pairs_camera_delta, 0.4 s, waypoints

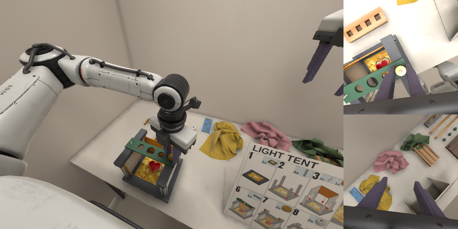R 447 -90 335, 33 65 68, 27 63 -73, 69. L 0 150 405, 0 75 66, 75 44 -50, 26. Base. Head 22 41. Camera 567, 0 -75 -66

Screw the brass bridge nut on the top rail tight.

R: position x=+0 y=+0 z=+0 rotation rx=+0.3 ry=+0.0 rz=+0.1 | L: position x=+0 y=+2 z=+0 rotation rx=+0.2 ry=+0.4 rz=+0.3 grip=+15 | base forward=+0 left=+0 turn_left=+0.0
